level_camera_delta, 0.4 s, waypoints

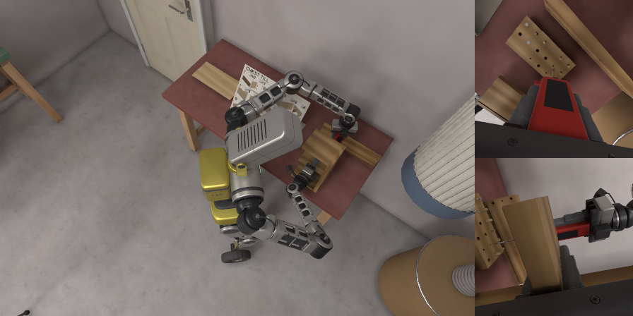R 367 1369 648, 63 0 78, 0 -100 0, 18. L 476 1358 763, 0 100 0, 99 0 -14, 42. Base. Camera 1580, -2 90 43, 100 2 0

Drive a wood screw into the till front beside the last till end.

R500501500461499452482 L499498500500499500490 B500500500
